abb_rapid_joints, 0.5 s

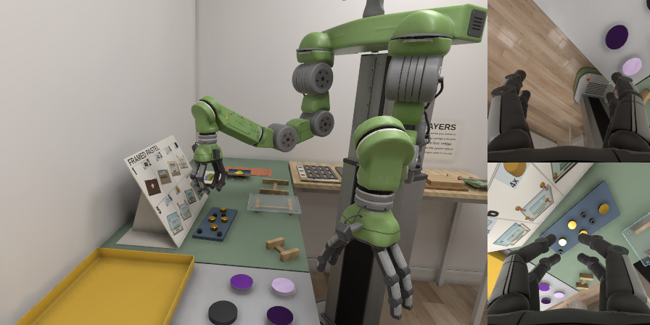R joints -1 -14 75 55 113 161 -84, 489 -174 140, -3 6 -100, -96 -26 2, 33, tips 18 -26 147, 18 22 147, -18 22 147, -18 -22 147. L joints 31 -27 87 53 60 -148 130, 411 393 139, 0 0 -100, 17 -98 0, 126, tips 18 74 147, 18 -74 147, -18 -74 147, -18 74 147. Torso joints 720. Base. Camera 823 708 478, -44 -86 -26, -89 45 4
T_ROB_R: MoveAbsJ [-1.2,-13.8,74.8,54.6,112.7,160.7,-83.5], vmax, fine, tool0;
T_ROB_R: g_MoveTo 32.6;
T_ROB_R: Set_thumb [18.5,-26.3,147.0];
T_ROB_R: Set_index [18.4,22.3,146.7];
T_ROB_R: Set_middle [-18.4,22.1,146.6];
T_ROB_R: Set_ring [-18.4,-22.2,146.7];
T_ROB_L: MoveAbsJ [30.6,-27.1,87.4,52.9,60.5,-148.5,129.9], vmax, fine, tool0;
T_ROB_L: g_MoveTo 126.1;
T_ROB_L: Set_thumb [18.4,74.0,146.6];
T_ROB_L: Set_index [18.4,-74.1,146.5];
T_ROB_L: Set_middle [-18.4,-74.1,146.5];
T_ROB_L: Set_ring [-18.4,74.1,146.5];
Set_torso [719.8];
Set_base [0.0,0.0,0.0];

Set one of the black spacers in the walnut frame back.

T_ROB_R: MoveAbsJ [-9.5,3.8,52.7,56.1,122.9,149.6,-73.9], vmax, fine, tool0;
T_ROB_R: g_MoveTo 25.7;
T_ROB_R: Set_thumb [18.5,-20.8,145.9];
T_ROB_R: Set_index [18.4,20.8,146.4];
T_ROB_R: Set_middle [-18.4,20.7,146.5];
T_ROB_R: Set_ring [-18.4,-20.8,146.5];
T_ROB_L: MoveAbsJ [30.7,-27.3,87.5,53.0,60.6,-148.5,129.9], vmax, fine, tool0;
